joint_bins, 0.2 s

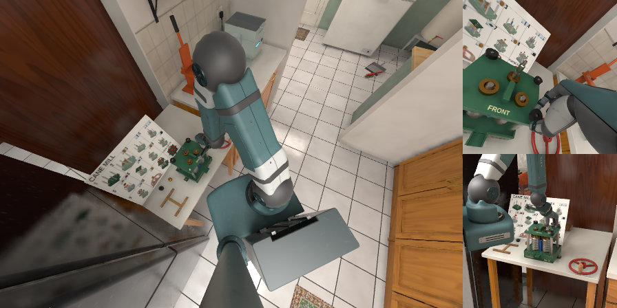R joints -20 33 142 -32 0, 428 151 186, 0 0 -100, 94 34 0, 10, tips 11 29 124, 19 64 126, 7 44 72. Torso joints 858. Base. Camera -2 151 929, 41 -15 -90, -35 -94 0

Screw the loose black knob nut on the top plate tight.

128 128 128 128 128 0 129 122 129 127 134 130 128 128 128 128 128 128 128
